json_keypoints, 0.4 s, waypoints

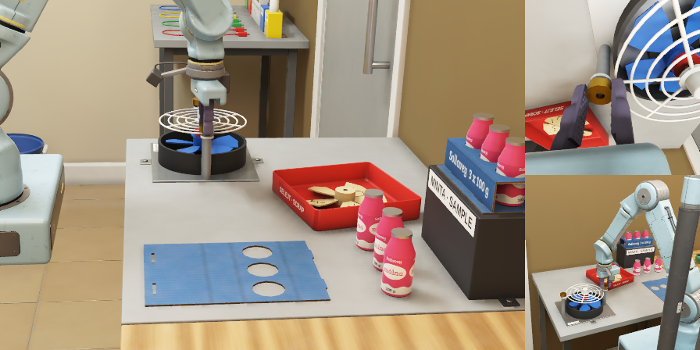R 444 165 107, 0 0 -100, -15 99 0, 25. Base. Camera 319 -1387 572, 14 93 -34, 99 -14 4
{"arm": {"points": [444.3, 164.7, 227.4, 447.2, 142.5, 107.4, 440.6, 187.1, 107.4]}, "base": [0.0, 0.0, 0.000]}

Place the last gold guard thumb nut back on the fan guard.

{"arm": {"points": [458.0, 162.6, 225.4, 443.5, 148.7, 105.4, 472.0, 177.1, 105.4]}, "base": [0.0, -0.4, 0.000]}
